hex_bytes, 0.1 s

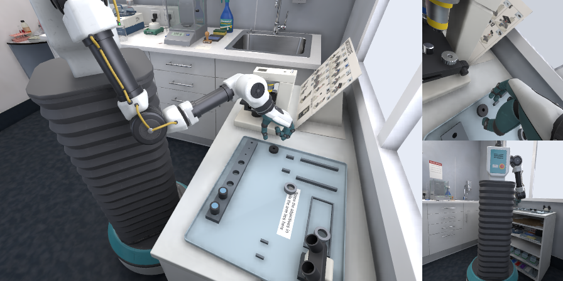R 209 488 593, -1 100 0, 100 1 5, 44, tips 15 17 124, 23 76 125, 7 77 125, -10 40 66, -22 39 60. Base. Camera 1382, -2 65 76, 100 3 0

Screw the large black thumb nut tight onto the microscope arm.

7F681085A8008098708B3800800800800800800800800800800800800800800800800800800
